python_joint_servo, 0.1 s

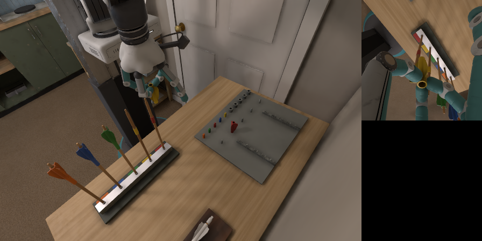R joints 19 19 100 2 66 71, 538 -154 402, -8 5 -100, -1 -100 -5, 9, tips 0 -12 132, 93 -30 143, 8 10 133, -7 10 133, -93 -30 143. Torso joints 829. Base. Camera 889 -357 718, -50 41 -76, 72 68 -11
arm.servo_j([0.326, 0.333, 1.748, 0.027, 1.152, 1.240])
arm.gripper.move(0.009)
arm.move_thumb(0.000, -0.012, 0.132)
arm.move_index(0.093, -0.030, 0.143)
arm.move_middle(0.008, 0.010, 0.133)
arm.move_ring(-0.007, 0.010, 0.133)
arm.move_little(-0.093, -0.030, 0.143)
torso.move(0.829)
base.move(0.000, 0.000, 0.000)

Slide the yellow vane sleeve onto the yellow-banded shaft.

arm.servo_j([0.426, 0.249, 1.793, 0.009, 1.137, 1.157])
arm.gripper.move(0.000)
arm.move_thumb(0.000, -0.008, 0.130)
arm.move_middle(0.006, 0.007, 0.131)
arm.move_ring(-0.005, 0.008, 0.130)
arm.move_little(-0.092, -0.031, 0.143)
